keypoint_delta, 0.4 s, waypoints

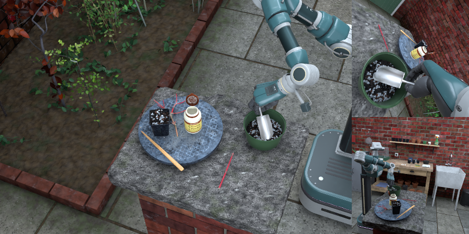R 198 1320 1084, -15 96 25, -98 -10 -19, 5, tips 15 36 124, 23 55 126, 6 56 125, -10 43 56, -22 42 51. Camera 1416, -6 78 63, 100 7 0

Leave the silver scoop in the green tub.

R501500498502500505494499503t500499500i500501500m500501500r500500500l501500501
